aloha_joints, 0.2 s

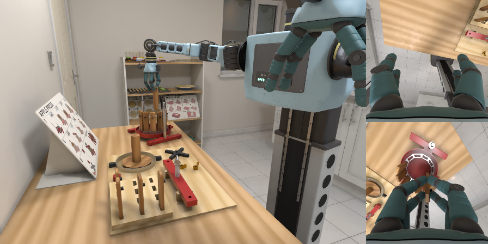R joints 79 110 -74 79 -87 96 -64, 252 -682 1043, 0 0 -100, -83 -55 0, 0, tips 19 -6 131, 19 8 130, -19 12 131, -19 -10 132. L joints 126 66 -99 108 -68 108 -45, 409 290 1167, 0 0 -100, 0 -100 0, 112, tips 19 66 131, 19 -66 131, -19 -66 131, -19 66 131. Torso joints 721. Base. Camera 744 470 1212, -49 -82 -28, -86 51 0
[2.193, 1.146, -1.729, 1.887, -1.193, 1.878, -0.791, 1.00, 0.019, 0.066, 0.131, 0.019, -0.066, 0.131, -0.019, -0.066, 0.131, -0.019, 0.066, 0.131, 1.378, 1.921, -1.291, 1.373, -1.522, 1.676, -1.123, 0.00, 0.019, -0.006, 0.131, 0.019, 0.008, 0.130, -0.019, 0.012, 0.131, -0.019, -0.010, 0.132, 0.721, 0.000, 0.000, 0.000]

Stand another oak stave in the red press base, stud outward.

[2.191, 1.142, -1.730, 1.883, -1.195, 1.876, -0.793, 1.00, 0.019, 0.066, 0.131, 0.019, -0.066, 0.131, -0.019, -0.066, 0.131, -0.019, 0.066, 0.131, 1.374, 1.971, -1.501, 1.371, -1.469, 1.475, -1.221, 0.00, 0.019, -0.003, 0.130, 0.019, 0.004, 0.130, -0.019, 0.006, 0.129, -0.019, -0.004, 0.129, 0.721, 0.000, 0.000, 0.000]
